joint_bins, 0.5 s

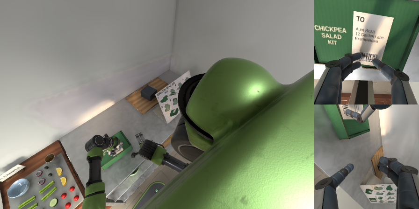R joints -14 -35 130 -8 -84 36, 364 -234 1049, 74 -30 -60, 56 -23 80, 60, tips 0 -39 145, 12 38 147, -12 38 147. L joints -32 16 72 37 -75 106, 479 -103 953, 1 2 -100, -18 -98 -2, 26, tips 0 22 146, 12 -20 147, -12 -20 146. Torso joints 836. Base. Head -50 52. Camera 81 -59 1835, 39 -47 -79, -77 -64 0

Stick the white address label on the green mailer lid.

128 128 128 128 128 128 122 128 128 128 128 128 128 128 128 128 151 111 189 128 82 134 49 128 127 127 128 128 128 128 128 128 128 128 128 128 128 128
